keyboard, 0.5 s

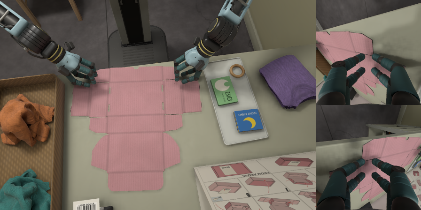R -270 692 345, 51 84 -20, 86 -48 16, 14, tips 19 -15 131, 19 15 131, -19 15 131, -19 -15 131. L 71 692 354, -49 84 -24, 87 48 -10, 14, tips 19 15 131, 19 -15 131, -19 -15 131, -19 15 131. Base. Camera 1507, -2 94 33, 100 2 0

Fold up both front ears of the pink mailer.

R> d1 f1 L> a1 f2 w1
